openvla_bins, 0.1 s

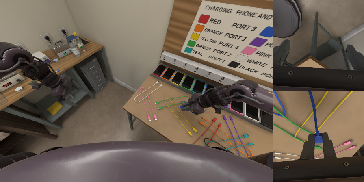R 306 107 590, -35 39 85, -42 75 -52, 15. L -359 25 542, 25 53 81, -13 -81 57, 110. Base. Head 0 55. Camera 638, 0 -57 -82

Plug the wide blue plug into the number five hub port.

136 115 132 129 145 152 0 128 128 128 128 128 128 255 128 128 128 128 128
